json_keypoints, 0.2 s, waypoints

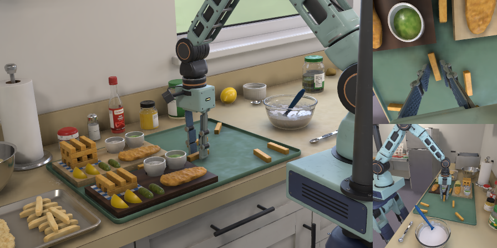R 495 134 28, 0 0 -100, 98 22 0, 29. Base. Camera -625 803 541, 82 -47 -32, -51 -86 -6
{"arm": {"points": [495.1, 133.8, 147.7, 471.1, 128.8, 27.7, 519.0, 139.5, 27.7]}, "base": [0.0, 0.0, 0.000]}

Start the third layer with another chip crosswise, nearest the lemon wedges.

{"arm": {"points": [494.4, 133.3, 147.8, 478.7, 130.2, 27.8, 510.0, 137.2, 27.8]}, "base": [-0.4, 0.1, 0.000]}
